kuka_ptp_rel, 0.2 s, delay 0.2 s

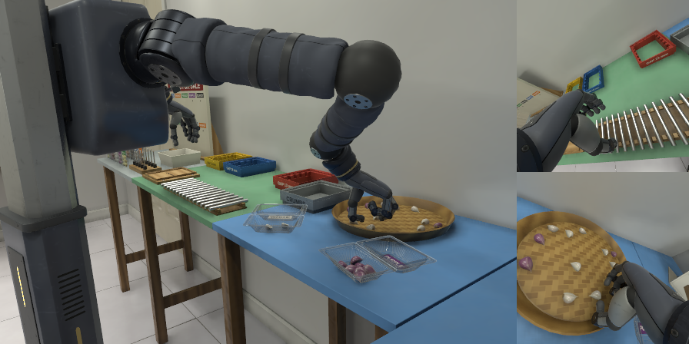R joints 54 75 -89 117 27 -74 111, 436 -415 21, 0 0 -100, 65 -76 0, 19, tips 17 23 107, 17 71 107, 7 43 74, -10 41 66, -21 39 59. L joints 80 69 -88 142 46 -78 78, 420 220 185, 0 0 -100, -100 0 0, 60, tips 15 -10 124, 21 -84 125, 4 -84 125, -12 -85 122, -27 -87 109. Torso joints 696. Camera -387 -807 352, 73 65 -22, 66 -75 -5

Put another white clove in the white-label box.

R: PTP_REL {A1 -0.02, A2 -0.08, A3 0.06, A4 -0.04, A5 0.12, A6 -0.20, A7 0.13}
R: GRIP(18.5)
